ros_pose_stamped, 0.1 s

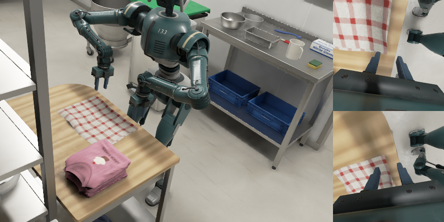R 312 -158 871, 11 0 -99, -99 9 -10, 44. L 310 156 873, 8 0 -100, -99 8 -8, 42. Base. Camera 1255 1126 1892, -62 -52 -58, -71 69 14
right_pose: {position: {x: 0.3117, y: -0.1582, z: 0.8708}, orientation: {x: -0.673, y: 0.737, z: -0.034, w: 0.040}}
right_gripper: {position: 0.0442}
left_pose: {position: {x: 0.3098, y: 0.1564, z: 0.8728}, orientation: {x: -0.678, y: 0.734, z: -0.031, w: 0.030}}
left_gripper: {position: 0.0424}
base: {forward: 0.0000, left: 0.0000, turn_left: 0.000}

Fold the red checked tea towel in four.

right_pose: {position: {x: 0.3125, y: -0.1580, z: 0.8744}, orientation: {x: -0.671, y: 0.740, z: -0.031, w: 0.040}}
left_pose: {position: {x: 0.3116, y: 0.1562, z: 0.8764}, orientation: {x: -0.675, y: 0.737, z: -0.026, w: 0.028}}
left_gripper: {position: 0.0454}
